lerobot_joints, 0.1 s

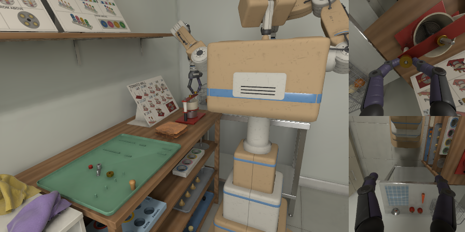R joints 141 -10 -100 90 -68 49 106, 284 14 329, 0 0 -100, 0 100 0, 126, tips 0 -74 146, 0 74 147. L joints -41 137 13 94 -48 32 98, 385 480 175, 0 -2 -100, -86 51 -1, 23, tips 0 18 145, 0 -21 146. Torso joints 544. Base. Camera -999 -111 518, 83 46 -33, 47 -88 -5
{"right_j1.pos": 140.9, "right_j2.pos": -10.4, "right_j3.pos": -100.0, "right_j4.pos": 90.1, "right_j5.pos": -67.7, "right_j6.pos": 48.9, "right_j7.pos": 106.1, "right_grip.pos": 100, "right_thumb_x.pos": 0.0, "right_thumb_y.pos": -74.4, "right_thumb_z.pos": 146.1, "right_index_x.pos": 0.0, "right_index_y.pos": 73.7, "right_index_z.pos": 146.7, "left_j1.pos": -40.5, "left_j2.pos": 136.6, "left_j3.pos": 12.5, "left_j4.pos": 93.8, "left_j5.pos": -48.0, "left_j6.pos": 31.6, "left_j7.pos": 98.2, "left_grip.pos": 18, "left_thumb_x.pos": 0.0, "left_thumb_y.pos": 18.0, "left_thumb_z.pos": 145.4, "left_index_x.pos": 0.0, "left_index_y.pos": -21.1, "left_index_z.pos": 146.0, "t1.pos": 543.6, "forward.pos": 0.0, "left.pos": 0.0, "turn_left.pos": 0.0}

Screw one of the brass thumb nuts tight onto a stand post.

{"right_j1.pos": 140.6, "right_j2.pos": -10.4, "right_j3.pos": -99.9, "right_j4.pos": 90.4, "right_j5.pos": -67.6, "right_j6.pos": 48.6, "right_j7.pos": 106.4, "right_grip.pos": 100, "right_thumb_x.pos": 0.0, "right_thumb_y.pos": -74.4, "right_thumb_z.pos": 146.1, "right_index_x.pos": 0.0, "right_index_y.pos": 73.6, "right_index_z.pos": 146.8, "left_j1.pos": -41.2, "left_j2.pos": 137.4, "left_j3.pos": 12.4, "left_j4.pos": 93.5, "left_j5.pos": -47.7, "left_j6.pos": 32.0, "left_j7.pos": 69.5, "left_grip.pos": 6, "left_thumb_x.pos": 0.0, "left_thumb_y.pos": 2.9, "left_thumb_z.pos": 139.6, "left_index_x.pos": 0.0, "left_index_y.pos": 3.0, "left_index_z.pos": 136.0, "t1.pos": 545.0, "forward.pos": 0.0, "left.pos": 0.0, "turn_left.pos": 0.0}
